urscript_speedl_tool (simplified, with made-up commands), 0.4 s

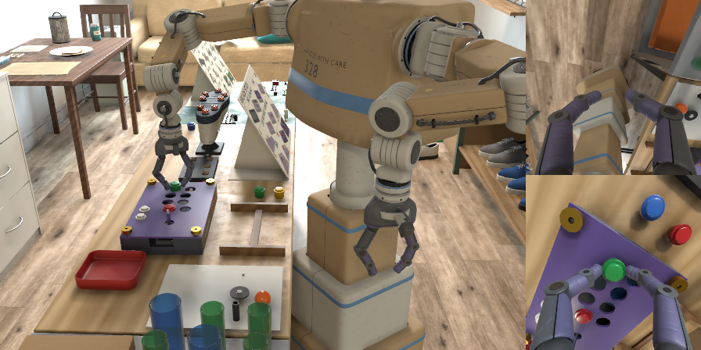R -260 676 1390, -1 100 2, 89 1 45, 29, tips 0 -23 146, 0 23 146. L 213 586 840, 0 100 0, -99 0 -17, 32, tips 0 24 146, 0 -24 147. Base. Camera 749, -1 43 90, 100 2 0

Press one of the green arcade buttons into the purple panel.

right: speedl(in_tool([0.000, 0.000, 0.000, 0.00, 0.00, 0.00]), a=5)
right: rq_move(183)
right: set_thumb([0.000, -0.023, 0.005])
right: set_index([0.000, 0.032, 0.008])
left: speedl(in_tool([0.000, 0.000, 0.000, 0.00, 0.00, 0.00]), a=5)
left: rq_move(190)
left: set_thumb([0.000, 0.000, 0.000])
left: set_index([0.000, 0.000, 0.000])
set_base([0.000, 0.000, 0.000])
